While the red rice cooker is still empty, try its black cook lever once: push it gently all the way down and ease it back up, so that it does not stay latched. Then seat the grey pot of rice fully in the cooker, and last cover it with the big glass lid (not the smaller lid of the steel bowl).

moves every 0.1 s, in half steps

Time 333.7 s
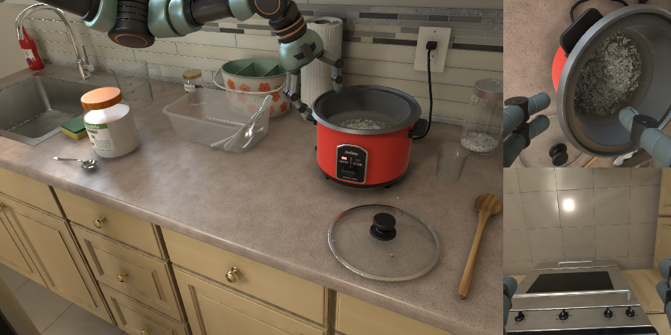C534 R452573242500600500549500587126t500425646i512574647m488574647e386541278 L528589440538592508586461534063t500539645i512459646m488458647e431548462

L507456456484472500500
L512472447483468498500t500501500i500501500
L516486442483464498500t500501500
L520494441483464498500i500499500m500499500
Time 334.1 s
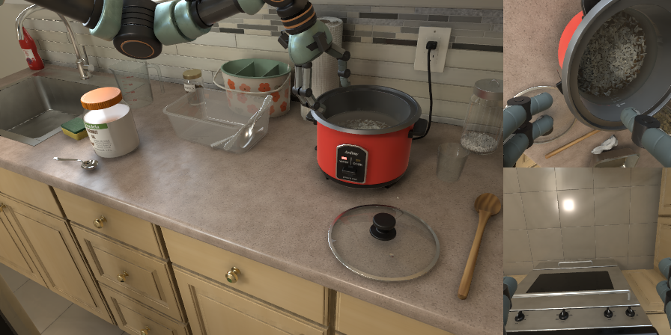C534 R452573242500600500549500587126t500425646i512574647m488574647e386541278 L532584429537593506574467558063t500540645i512461646m488460647e436551453

L520498441484464497500t500501500
L519500442484466497500t500501500
L519500439483466498500t500501500
L519498439483466498500t500501500i500499500
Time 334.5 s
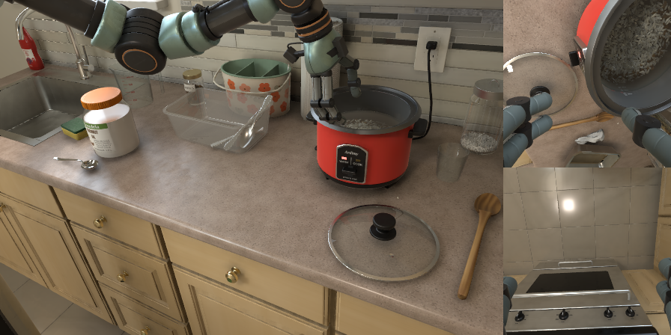C534 R452573242500600500549500587126t500425646i512574647m488574647e386542278 L537585416537593504557475578064t500541645i512460646m488460647e441554439

L519498439484466497500t500501500
L520500441484466497500t500501500i500499500m500499500
L520500441481466497500t500501500
L520498441481464497500t500501500i500499500
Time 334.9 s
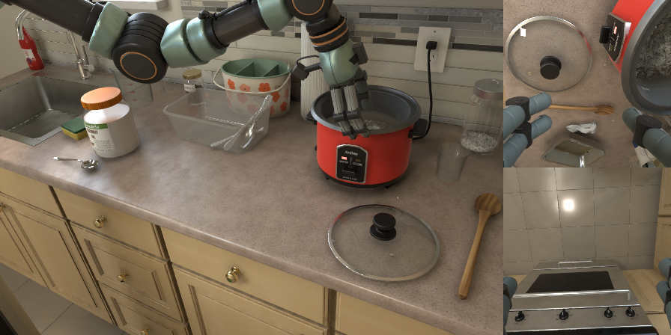C534 R452573241500600500549500587126t500425646i512574647m488574647e386542278 L542586404537593501534485593065t500542645i512459646m488459646e445553426

L519498442484466497500t500501500m500499500
L519500442484466497500
L516500445483468498500
L515498452486472498500
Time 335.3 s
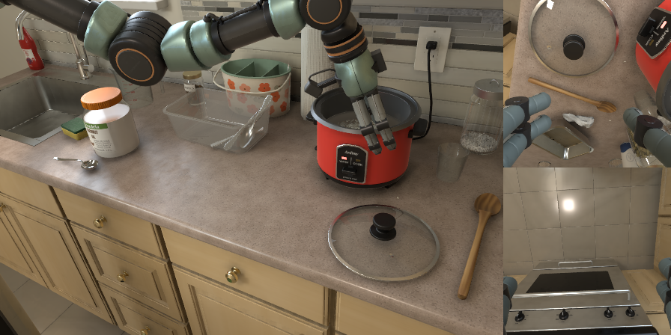C534 R452573241500600500549500587126t500425646i512574647m488574647e386542278 L546586392538592500511496599066t500542645i512459646m488459646e448550415

L511498464490480499500
L504498477493488499500
L501498490497494497500
hold
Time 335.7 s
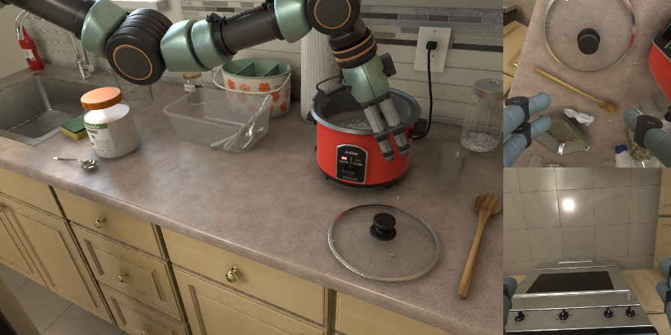C534 R452573241500600500549500587126t500425646i512574647m488574647e386542278 L548586387539592499503500600066t500542645i512459646m488459646e449548411

hold
L496496502
hold
R497506500e504502498 L497504500e504502496
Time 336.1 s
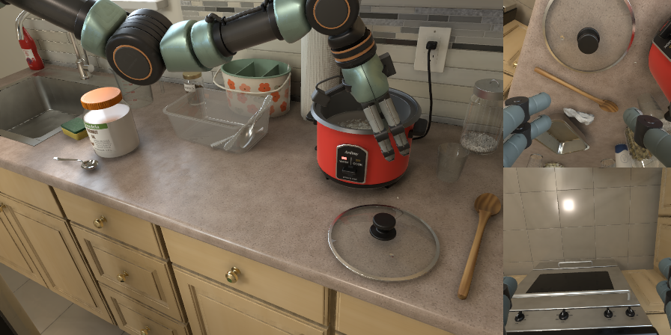C534 R452573242500600500549500587126t500425646i512574647m488574647e386542278 L548586388539592499503500600066t500542645i512459646m488459646e449548411

R497518500e504514498 L497518500e504514496
R497532500e503530500 L496532499e504528496
R497544500e501538499 L496544499e502538494
R497556500e500544500 L496554502e501542496
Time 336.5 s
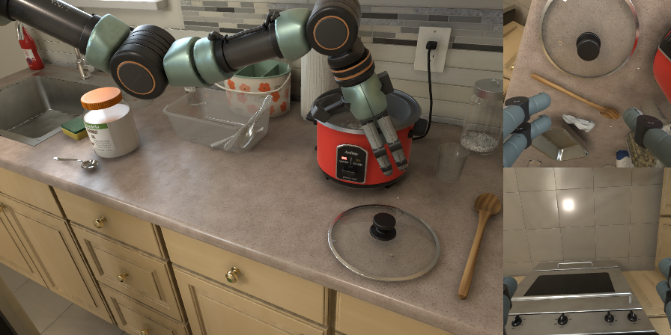C534 R452582241500600500549500587126t500425646i512574647m488574647e386548278 L548594387539592499503500600066t500542645i512459646m488459646e449554410

R497550500e500540500 L496548502e501538496
R496540502e501536499 L496540502e504536496
R496534502e504536498 L496534499e504534496
R494536500e504536498 L496534499e504534496
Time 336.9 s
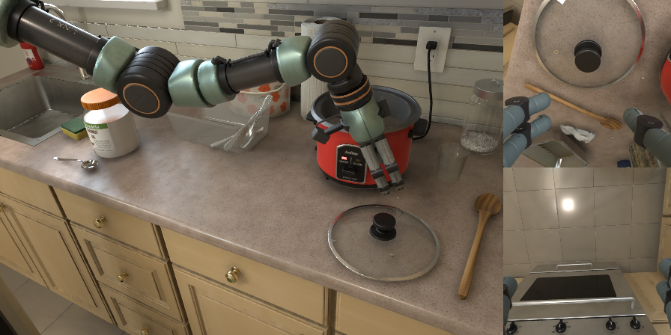C534 R452591242500600500549500587126t500425646i512574647m488574647e386557278 L548604388539592499503500600066t500542645i512459646m488459646e449563411

R494538500e503536497 L497536500e504534496
R497540500e501536499 L497538500e504534496
R497540500e503536500 L497540500e504536496
R497540500e504536498 L496540502e504538496
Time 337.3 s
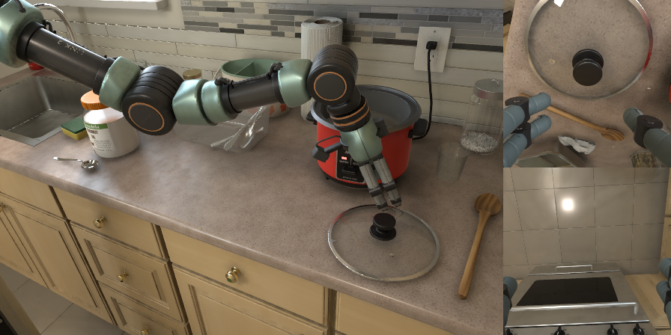C534 R452600241500600500549500587126t500425646i512574647m488574647e386566278 L548613387539592499503500600066t500542645i512459646m488459646e449572410

R497536500e504536498 L496536502e504536496
R496532502e504534498 L496530502e504536496
R496520502e504526498 L496518499e505526494
hold
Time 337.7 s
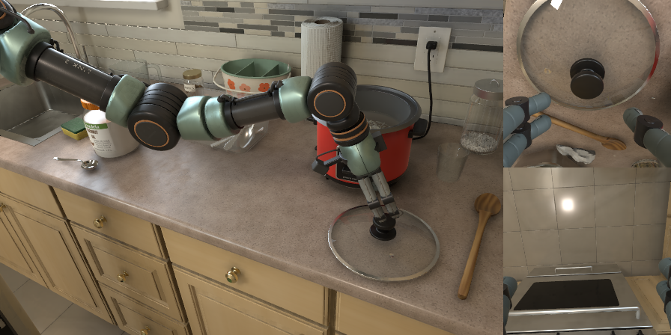C534 R452606242500600500549500587126t500425646i512574647m488574647e386574278 L548619387539592499503500600066t500542645i512459646m488459646e449580410

L497498500
hold
hold
hold
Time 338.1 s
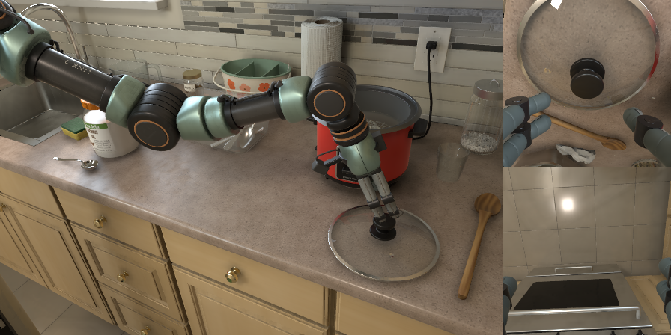C534 R452606242500600500549500587126t500425646i512574647m488574647e386574278 L548618388539592499503500600066t500542645i512459646m488459646e449580410

L499508501t500499500i500501500m500501500
L501520501t500493500i500505500m500505500
L501534501499498501500t500497500i500503500m500503500
L504544501t500495500i500505500m500505500
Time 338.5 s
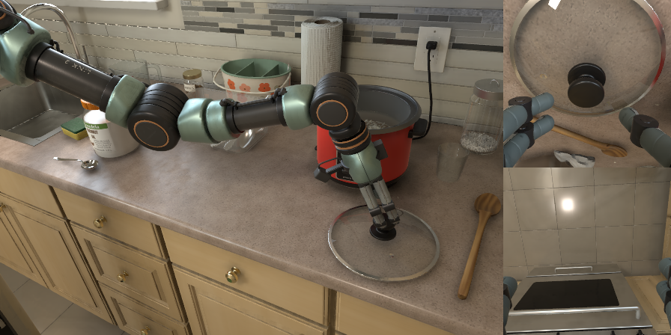C534 R452606242500600500549500587126t500425646i512574647m488574647e386574278 L549624388539592499502500600060t500538645i512462646m488462647e449580410

L503542500t500496500i500505500m500505500
L500536500m500505500
L499522501t500493499i500505500m500505500
L496514502t500499500i500502500m500502500
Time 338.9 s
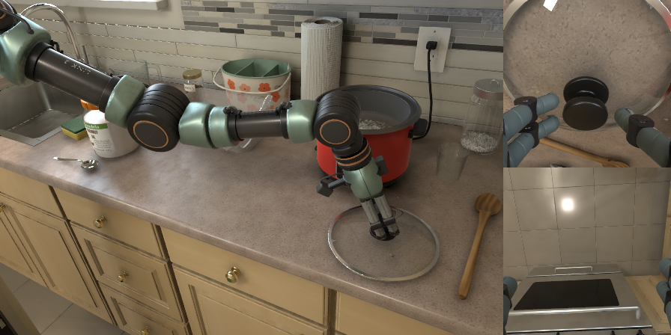C534 R452606242500600500549500587126t500425646i512574647m488574647e386574278 L550631388539592499502500600049t500533645i512467646m488467647e449580409

Lt500492499i500506499m500506499
Lt500502500i500499500m500499500
Li500499500m500499500
Lt500496501i500504501m500504501
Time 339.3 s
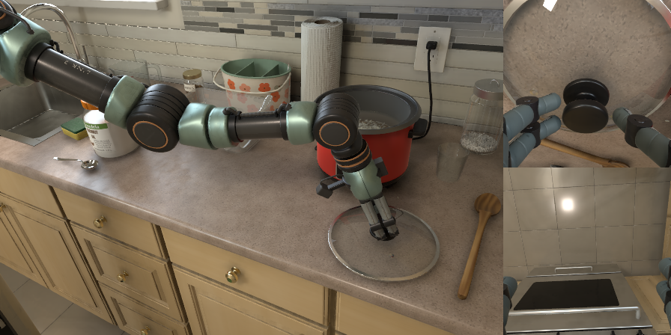C534 R452606242500600500549500587126t500425646i512574647m488574647e386574278 L550632388539592499502500600048t500533645i512468646m488468646e449580409

Lt500496500i500504500m500505500
Lt500496500i500505500
Lt500495500i500505500m500505500
Li500505500m500505500
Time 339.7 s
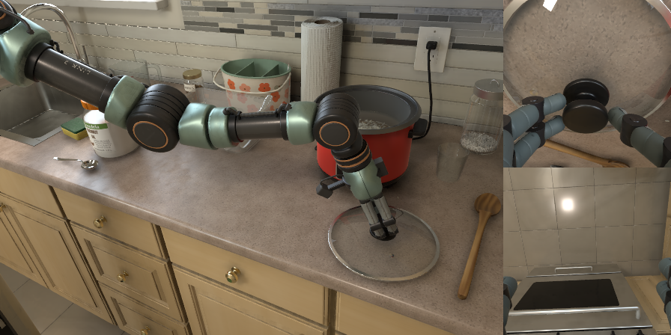C534 R452606242500600500549500587126t500425646i512574647m488574647e386574278 L550632388539592499502500600037t500527645i512473647m488473647e449580409

Lt500496500i500505500m500501500
Lt500493497i500506498m500506498
R497498500 Lt500484494i500512496m500513496
Lt500477491i500518494m500519494
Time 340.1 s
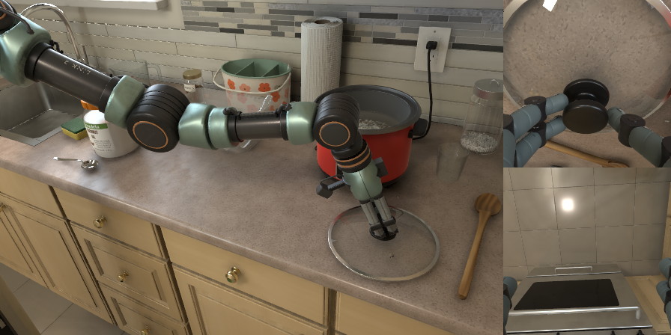C534 R452606242500600500549500587126t500425646i512574647m488574647e386574278 L550632388539592499502500600034t500526645i512475646m488474646e449580409

hold
L497494500t500477492m500519495
L497490500i500517495m500519494
L497478500
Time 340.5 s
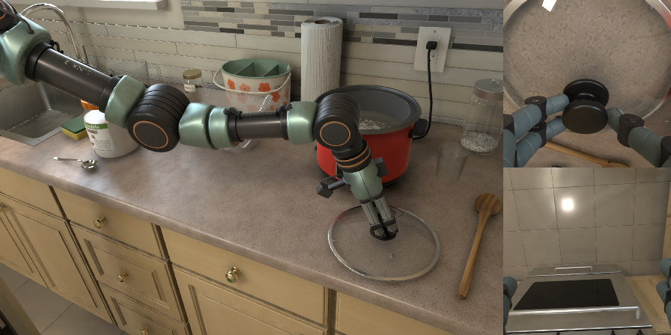C534 R452606242500600500549500587126t500425646i512574647m488574647e386574278 L550632388538592499502500600033t500525645i512475646m488474646e449580409

L496464502
L494450500
L492442501
L493444499
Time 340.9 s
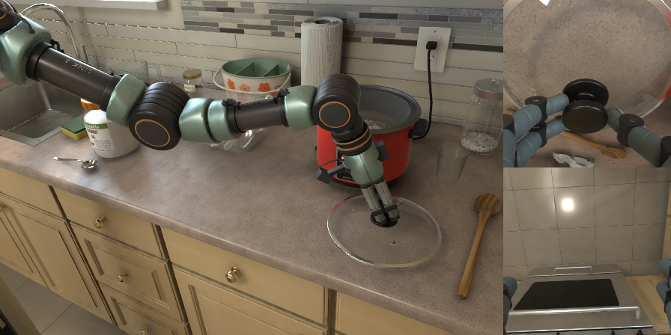C534 R452606242500600500549500587126t500425646i512574647m488574647e386574278 L549622388539592499502500600033t500525645i512475646m488474646e450579410

L494456500
L494474500
L496486502
hold
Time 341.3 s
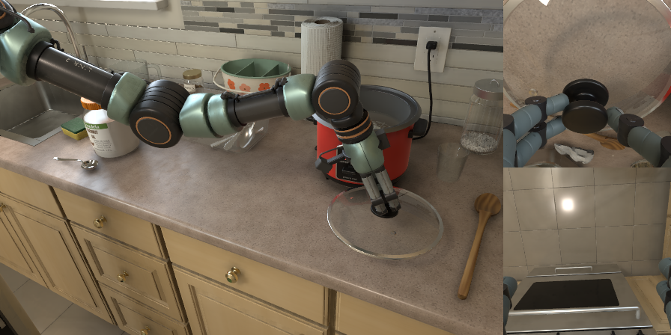C534 R452606242500600500549500587126t500425646i512574647m488574647e386574278 L549618388539592499502500600033t500525645i512475646m488474646e450578410

hold
hold
L496482496
L495464493
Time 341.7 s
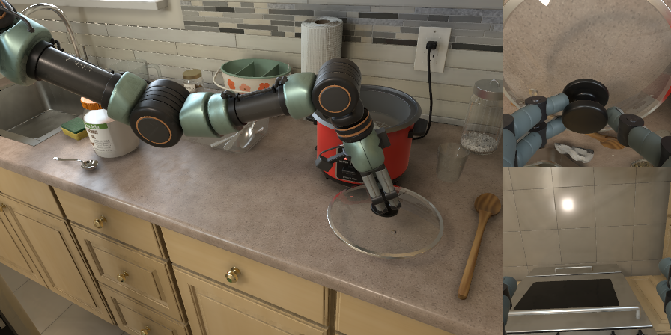C534 R452606242500600500549500587126t500425646i512574647m488574647e386574278 L549616388539592499502500600033t500525645i512475646m488474646e451578410

L495438490
L494418489501498499500
L495398488501496499500
L495394490500492500500
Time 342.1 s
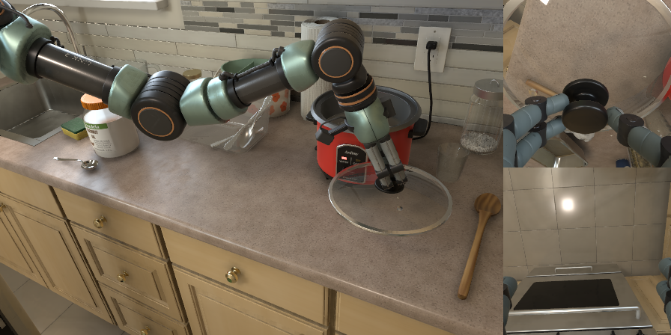C534 R452606242500600500549500587126t500425646i512574647m488574647e386574278 L549600386539592500500500600033t500525645i512475646m488474646e453573408

L496396504500488500500
L496402523500482500500
L496420550500478500500
L497438572500476500500
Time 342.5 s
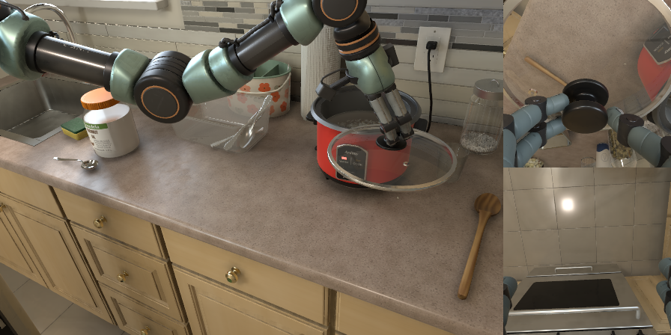C534 R452606241500600500549500587126t500425646i512574647m488574647e386574278 L549582392539592505487500599033t500525645i512475646m488474646e457564407

L500458591500474500500
L501474602500474500500
L499490606500474500500
L499498606500474500500
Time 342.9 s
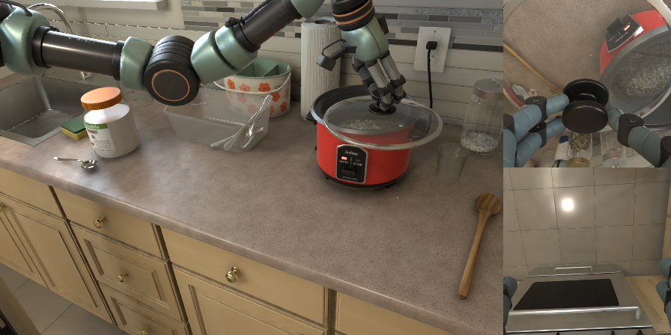C534 R452606242500600500549500587126t500425646i512574647m488574647e386574278 L550578414537592512468500595033t500525645i512475646m488474646e459561417

L499502603501476499500
L498506602501476499500
L498510599500478500500
L497514597500480500500
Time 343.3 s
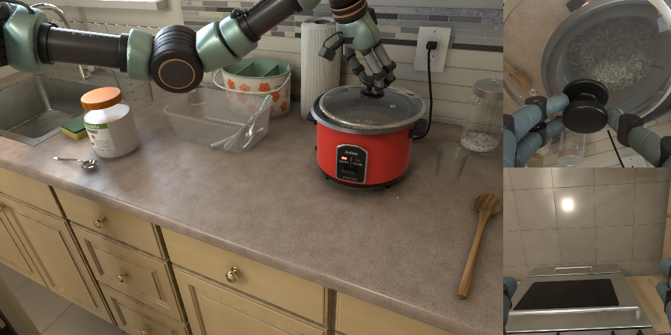C534 R452606242500600500549500587126t500425646i512574647m488574647e386574278 L551581436534592518453500588033t500525645i512475646m488474646e458560428

L498516578501484499500
L497520558503490500500
L496520531
L495520514500498500500
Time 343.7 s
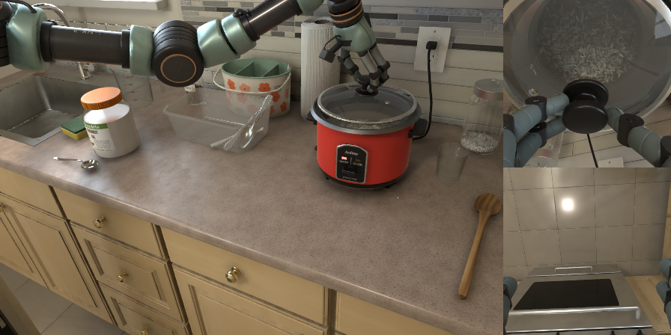C534 R452606242500600500549500587126t500425646i512574647m488574647e386574278 L552586447533592521447499585033t500525645i512475646m488474646e457559434

L495516503
L494512500
L493506499
L493500499
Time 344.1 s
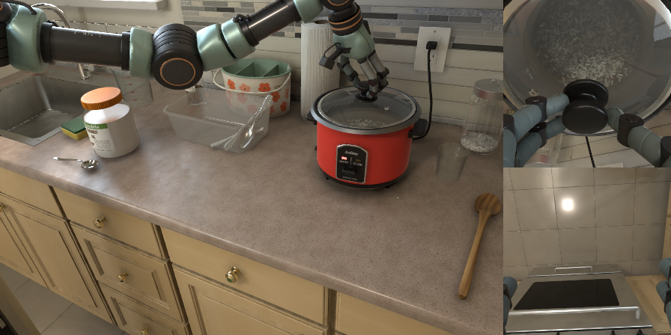C534 R452606242500600500549500587126t500425646i512574647m488574647e386574278 L552589447533592521447500585033t500525645i512475646m488474646e457561435

L494500500
L496500499
hold
hold
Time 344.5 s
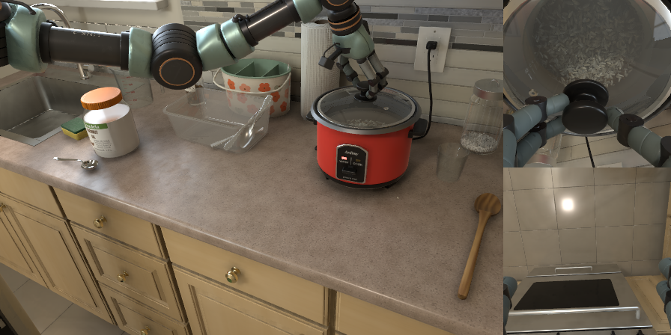C534 R452606242500600500549500587126t500425646i512574647m488574647e386574278 L552589447533592521447499585033t500525645i512476646m488474646e457561434

L496502499t500483494i500513496m500515496
Lt500494498i500504499m500505499
Lt500501500i500499500m500499500
Lt500502500i500498500m500498500
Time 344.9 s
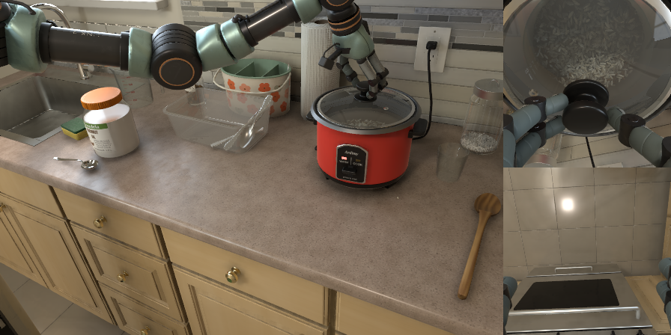C534 R452606242500600500549500587126t500425646i512574647m488574647e386574278 L552590447533592521447499585036t500527645i512474646m488473646e457561435

Lt500503500i500497500m500497500
Lt500504500i500496500m500496500
Lt500509500i500492500m500492500
Lt500507500m500494500
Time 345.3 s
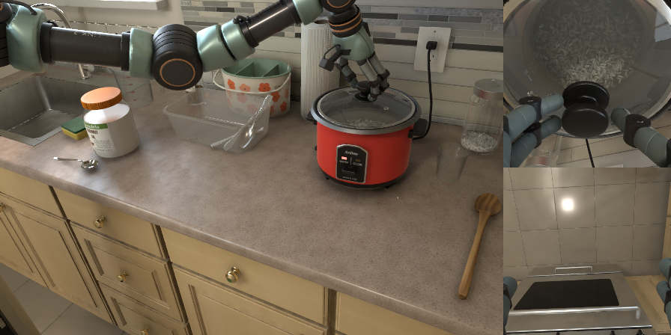C534 R452606242500600500549500587126t500425646i512574647m488574647e386574278 L552590447533592521447499585048t500533645i512469646m488467647e457561435

hold
Lm500499500
Lt500504500i500496500m500497500
L491492498
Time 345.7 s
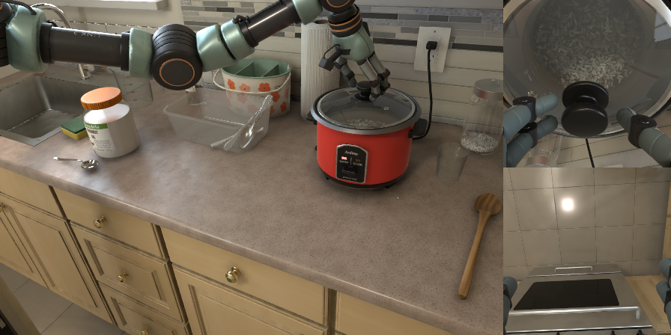C534 R452606242500600500549500587126t500425646i512574647m488574647e386574278 L552590447533592521447499585055t500537645i512465646m488464646e457561435

L485486492t500504500i500496500m500496500
L476476484t500504500i500495500m500495500
L469470475500502497500t500504500
L459466461502506494500t500506500i500493500m500494500
